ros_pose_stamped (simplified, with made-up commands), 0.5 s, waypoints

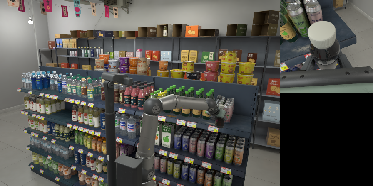R 517 -318 406, 77 -24 -59, -30 -96 0, 53. Base. Camera -851 -468 896, 84 48 -25, 49 -87 0
pose: {position: {x: 0.5173, y: -0.3175, z: 0.4061}, orientation: {x: 0.881, y: -0.134, z: 0.450, w: 0.066}}
gripper: {position: 0.0526}
base: {forward: 0.0000, left: 0.0000, turn_left: 0.000}

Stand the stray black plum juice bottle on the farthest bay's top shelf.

pose: {position: {x: 0.5934, y: -0.3974, z: 0.3983}, orientation: {x: 0.880, y: -0.136, z: 0.451, w: 0.071}}
gripper: {position: 0.0487}
base: {forward: 0.0000, left: 0.0001, turn_left: 0.000}
